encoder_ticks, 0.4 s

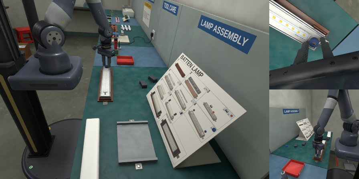R joints -36 39 117 -1 24 166, 316 188 53, 1 0 -100, -78 63 -1, 33. Torso joints 536. Base. Camera 348 -779 527, 15 81 -57, 99 -12 9
1634,2487,3379,2039,2322,3940,33,536,0,0,2048

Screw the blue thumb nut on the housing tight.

1635,2488,3379,2040,2320,3724,33,536,0,0,2048
